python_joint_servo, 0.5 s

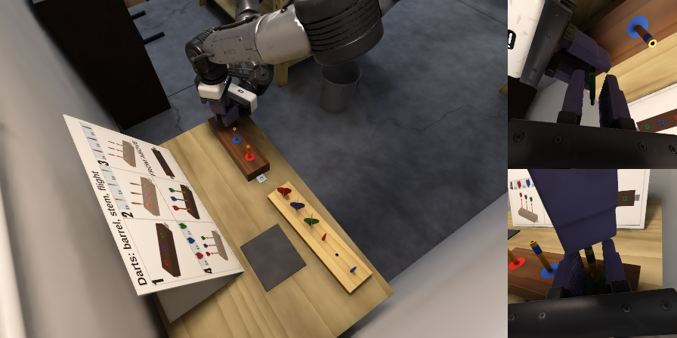R joints 31 14 -82 77 -73 -47 -65, 522 51 70, 91 40 0, 40 -91 0, 24. L joints 84 16 -118 85 86 -60 -152, 522 51 118, 0 0 -100, 69 72 0, 20. Torso joints 610. Camera 687 592 702, -21 -47 -86, -86 50 -6
right.servo_j([0.544, 0.240, -1.423, 1.351, -1.271, -0.826, -1.140])
right.gripper.move(0.024)
left.servo_j([1.466, 0.272, -2.059, 1.484, 1.504, -1.050, -2.653])
left.gripper.move(0.020)
torso.move(0.610)

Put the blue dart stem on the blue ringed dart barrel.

right.servo_j([0.493, 0.220, -1.432, 1.391, -1.275, -0.878, -1.199])
left.servo_j([1.556, 0.359, -2.042, 1.604, 1.535, -1.097, -2.412])
torso.move(0.614)
